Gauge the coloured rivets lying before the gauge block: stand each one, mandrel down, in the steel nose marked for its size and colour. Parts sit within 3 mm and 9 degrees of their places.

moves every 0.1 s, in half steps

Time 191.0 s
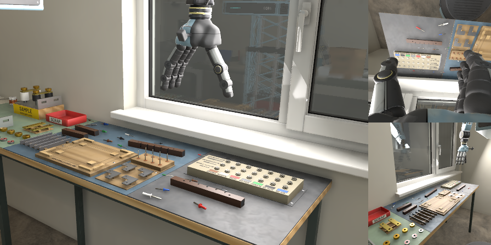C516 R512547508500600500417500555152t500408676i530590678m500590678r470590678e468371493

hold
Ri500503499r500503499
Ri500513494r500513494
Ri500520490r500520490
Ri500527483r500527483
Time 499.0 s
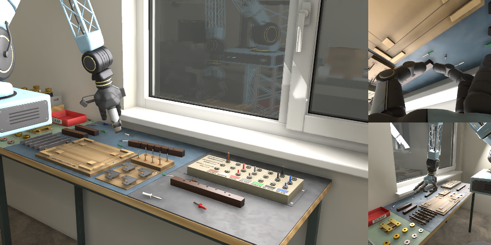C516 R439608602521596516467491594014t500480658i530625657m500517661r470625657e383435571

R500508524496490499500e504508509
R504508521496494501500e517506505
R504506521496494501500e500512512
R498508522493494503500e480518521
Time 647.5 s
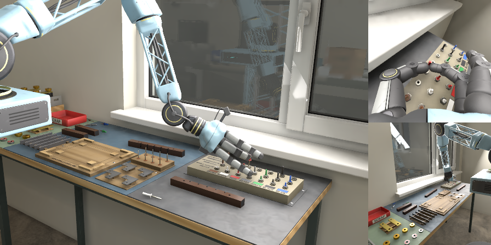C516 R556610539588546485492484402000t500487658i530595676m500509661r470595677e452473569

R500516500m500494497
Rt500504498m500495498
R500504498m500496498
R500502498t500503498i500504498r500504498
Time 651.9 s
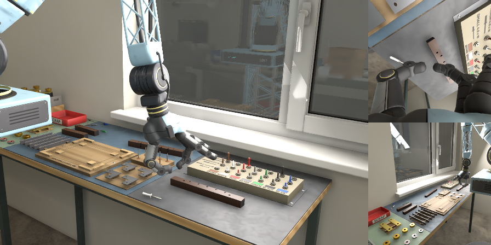C516 R496610509525597506586475544014t500480658i530625657m500518661r470616664e450431517

R467506482498456514500e520492408
R469508480500458510500e517498428
R468510484502460511500e517502428
R467510482502460511500e516504434
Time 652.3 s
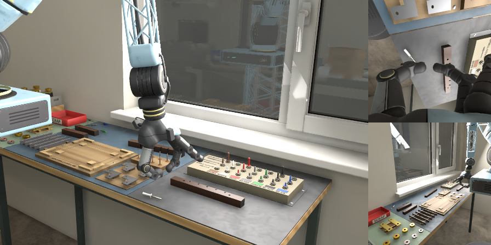C516 R489611506515598511570482569014t500480658i530625657m500518661r470616665e453430502

R465510480504458511500r500506495e514506470
R463512481506456511500e514512499
R461514481506456509500r500505496e516514503
R463514479509454508500r500505496e520516489
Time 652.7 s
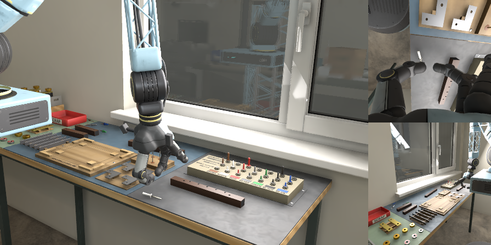C516 R482613502504598517548483586014t500480658i530625657m500518661r470618663e456432498

R463516479509460508500r500505496e523518484
R467520482506478509500r500505496e525522484
R476518488504492509500
R489510494
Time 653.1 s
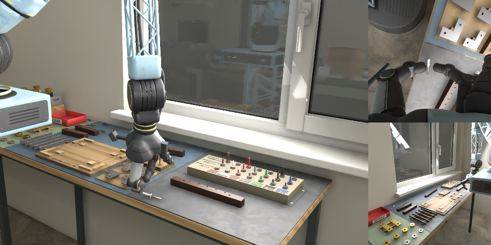C516 R475617498495598522532481593014t500480658i530625657m500518661r470623658e460436494

Rr500502498
R500500500
hold
R500502500
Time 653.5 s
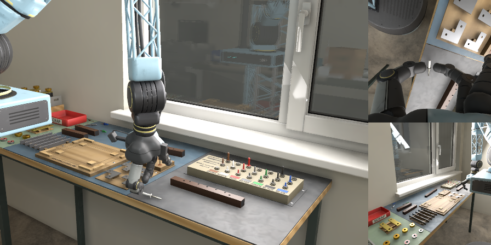C516 R475617498495597522532481593014t500480658i530625657m500518661r470623659e461436495

R505510505500504500500
R513520508500506500500
R513528508
R506530503500502500500
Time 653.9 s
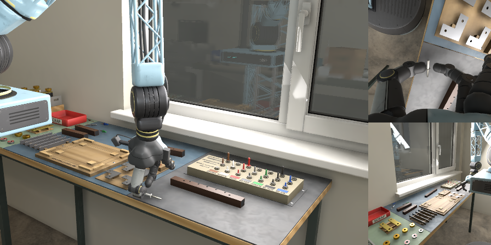C516 R477622499495597522534481592014t500480658i530625657m500518661r470623659e464439494

R500526500
R500518500
R500514502
R500512500
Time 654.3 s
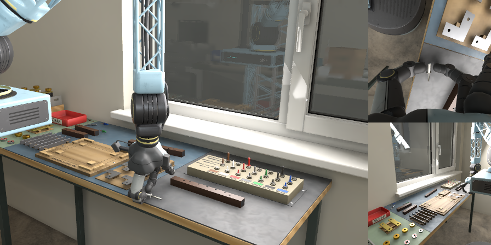C516 R477625499495597522535481592014t500481657i530625657m500518661r470623659e468443492

hold
R502506500
Rt500498502
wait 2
Rt500501502m500496500r500502498
R502506500t500503502m500494500
